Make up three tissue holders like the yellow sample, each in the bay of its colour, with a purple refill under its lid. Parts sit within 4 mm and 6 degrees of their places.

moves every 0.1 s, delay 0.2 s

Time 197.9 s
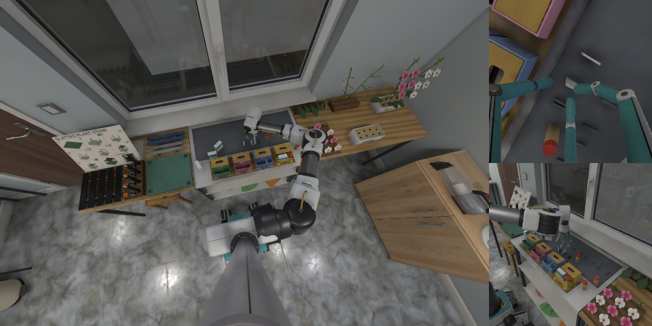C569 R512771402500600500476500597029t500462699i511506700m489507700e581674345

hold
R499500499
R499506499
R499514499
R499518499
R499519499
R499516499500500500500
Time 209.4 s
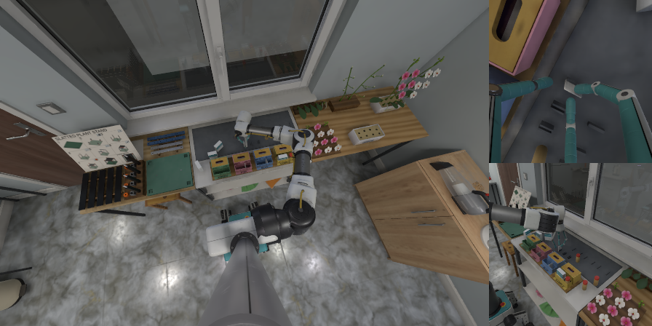C569 R498777399500600500476500597030t500462699i511507700m488507699e570678348

hold
hold
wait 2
Ri492495498m506496499
hold
Ri493496498m506496499
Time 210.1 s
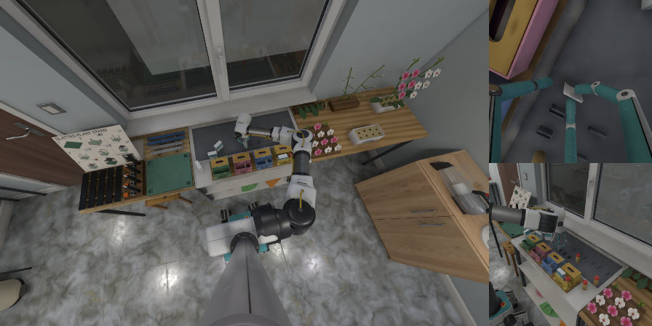C569 R498779399500600500476500597028t500462699i510506700m490506699e570679348

Ri494497498m507496498
Ri492497498m508497498
Ri491498497m509498497
Ri489499497m510499497
Ri488500496m512500497
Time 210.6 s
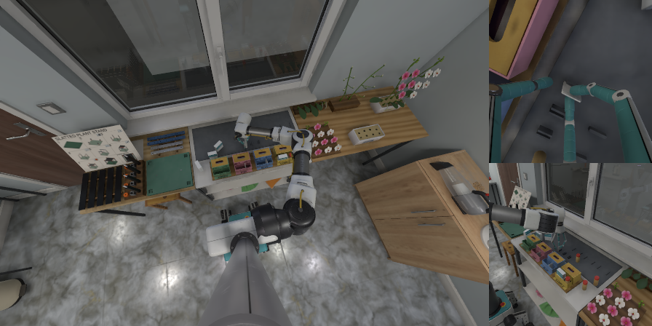C569 R498779399500600500476500597021t500462699i506501699m493502699e570679348

Ri487501496m513501496
hold
hold
R500490499
R500480498
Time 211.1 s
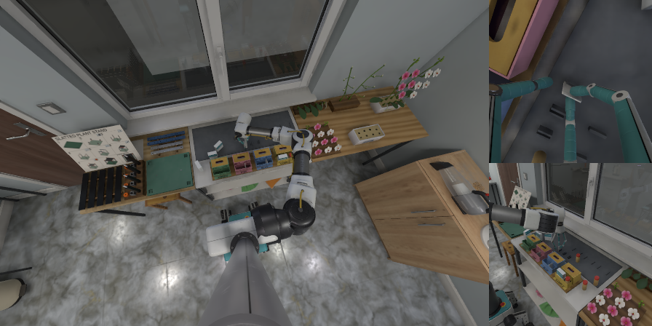C569 R498779399500600500476500597021t500462699i505503699m493504699e570679348

R498463497
R495452493501500500500
R488448482502501500500
R480453468e508480502
R470466454502501499500e502487502
